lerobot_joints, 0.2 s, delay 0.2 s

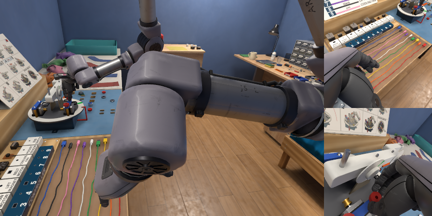R joints -21 19 91 -28 -63 98, 308 -497 145, 11 -8 -99, 23 -97 10, 19, tips 15 30 124, 22 63 125, 5 65 125, -11 40 66, -27 38 59. L joints -34 26 138 51 -86 0, 180 211 269, -53 -26 -81, -77 55 32, 96, tips 15 12 123, 26 -105 124, 5 -106 125, -16 -106 122, -40 -102 103. Torso joints 772. Base. Camera 269 486 568, -38 -80 -46, -91 40 5
{"right_j1.pos": -21.0, "right_j2.pos": 18.7, "right_j3.pos": 91.0, "right_j4.pos": -28.0, "right_j5.pos": -62.8, "right_j6.pos": 98.2, "right_grip.pos": 20, "right_thumb_x.pos": 15.4, "right_thumb_y.pos": 29.8, "right_thumb_z.pos": 124.5, "right_index_x.pos": 21.9, "right_index_y.pos": 63.5, "right_index_z.pos": 125.1, "right_middle_x.pos": 5.0, "right_middle_y.pos": 65.0, "right_middle_z.pos": 125.4, "right_ring_x.pos": -11.3, "right_ring_y.pos": 40.4, "right_ring_z.pos": 65.8, "right_little_x.pos": -27.0, "right_little_y.pos": 37.6, "right_little_z.pos": 59.1, "left_j1.pos": -34.5, "left_j2.pos": 25.7, "left_j3.pos": 137.7, "left_j4.pos": 51.4, "left_j5.pos": -85.9, "left_j6.pos": 0.1, "left_grip.pos": 100, "left_thumb_x.pos": 15.0, "left_thumb_y.pos": 12.0, "left_thumb_z.pos": 123.1, "left_index_x.pos": 25.9, "left_index_y.pos": -105.4, "left_index_z.pos": 124.4, "left_middle_x.pos": 5.0, "left_middle_y.pos": -106.2, "left_middle_z.pos": 125.3, "left_ring_x.pos": -16.1, "left_ring_y.pos": -106.3, "left_ring_z.pos": 121.7, "left_little_x.pos": -39.7, "left_little_y.pos": -102.0, "left_little_z.pos": 103.2, "t1.pos": 771.6, "forward.pos": 0.0, "left.pos": 0.0, "turn_left.pos": 0.0}

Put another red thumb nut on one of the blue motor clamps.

{"right_j1.pos": -16.2, "right_j2.pos": 16.9, "right_j3.pos": 88.5, "right_j4.pos": -26.6, "right_j5.pos": -73.2, "right_j6.pos": 107.2, "right_grip.pos": 0, "right_thumb_x.pos": 17.1, "right_thumb_y.pos": 54.7, "right_thumb_z.pos": 115.7, "right_index_x.pos": 20.9, "right_index_y.pos": 52.2, "right_index_z.pos": 122.0, "right_middle_x.pos": 5.0, "right_middle_y.pos": 52.9, "right_middle_z.pos": 120.9, "right_ring_x.pos": -11.4, "right_ring_y.pos": 40.4, "right_ring_z.pos": 61.0, "right_little_x.pos": -27.0, "right_little_y.pos": 37.6, "right_little_z.pos": 56.1, "left_j1.pos": -34.5, "left_j2.pos": 25.5, "left_j3.pos": 137.7, "left_j4.pos": 51.2, "left_j5.pos": -86.0, "left_j6.pos": -0.1, "left_grip.pos": 100, "left_thumb_x.pos": 15.0, "left_thumb_y.pos": 11.9, "left_thumb_z.pos": 123.1, "left_index_x.pos": 25.9, "left_index_y.pos": -105.4, "left_index_z.pos": 124.4, "left_middle_x.pos": 5.0, "left_middle_y.pos": -106.2, "left_middle_z.pos": 125.3, "left_ring_x.pos": -16.1, "left_ring_y.pos": -106.3, "left_ring_z.pos": 121.7, "left_little_x.pos": -39.7, "left_little_y.pos": -102.0, "left_little_z.pos": 103.2, "t1.pos": 771.6, "forward.pos": -0.1, "left.pos": -0.1, "turn_left.pos": 0.0}
